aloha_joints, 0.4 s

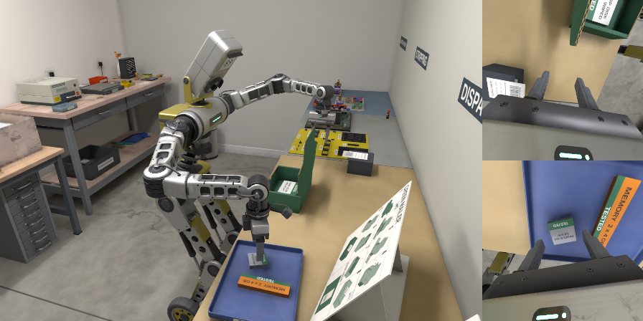R joints 71 70 -72 87 84 -90 -11, 446 -435 883, 0 1 -100, 46 -89 -1, 74. L joints 111 42 -107 80 111 -88 -55, 513 233 1003, -2 -10 -99, -100 1 2, 50. Torso joints 374. Base. Camera 700 -1183 1538, -34 84 -42, 93 37 -2
[1.929, 0.732, -1.861, 1.390, 1.933, -1.532, -0.960, 0.46, 1.242, 1.225, -1.257, 1.520, 1.468, -1.570, -0.198, 0.67, 0.374, 0.000, 0.000, 0.000]

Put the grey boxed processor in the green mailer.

[1.929, 0.731, -1.861, 1.390, 1.933, -1.533, -0.960, 0.46, 1.234, 1.225, -1.261, 1.524, 1.458, -1.558, -0.195, 0.67, 0.374, 0.000, 0.000, 0.000]
